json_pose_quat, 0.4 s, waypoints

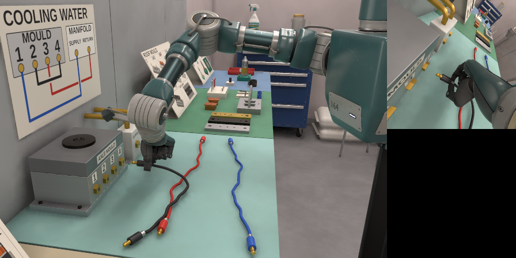R 540 -140 32, 9 -2 -100, -30 -95 -1, 0, tips 17 36 106, 19 55 107, 6 45 63, -10 43 56, -22 42 51. Base. Camera 532 715 456, -12 -93 -34, -99 12 0
{"arm": {"position": [0.540, -0.140, 0.032], "rotation": [0.004, 0.987, -0.152, 0.044], "gripper": 0.000, "thumb": [0.017, 0.036, 0.106], "index": [0.019, 0.055, 0.107], "middle": [0.006, 0.045, 0.063], "ring": [-0.010, 0.043, 0.056], "little": [-0.022, 0.042, 0.051]}, "base": [0.000, 0.000, 0.000]}

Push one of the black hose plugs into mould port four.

{"arm": {"position": [0.553, -0.145, 0.032], "rotation": [0.000, 0.984, -0.175, 0.031], "thumb": [0.019, 0.050, 0.099], "index": [0.021, 0.043, 0.100], "middle": [0.006, 0.044, 0.064]}}
